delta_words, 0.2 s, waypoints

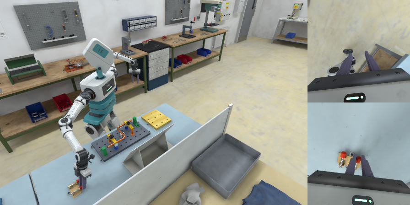R -501 1120 661, -16 97 -20, 79 0 -61, 20. L -235 964 1876, 0 100 0, 99 0 -15, 50. Base. Camera 1147, -1 56 83, 100 2 0

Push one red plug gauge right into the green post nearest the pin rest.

R right 2 near 1 tipaway 0 open 22 L right 0 B500500500
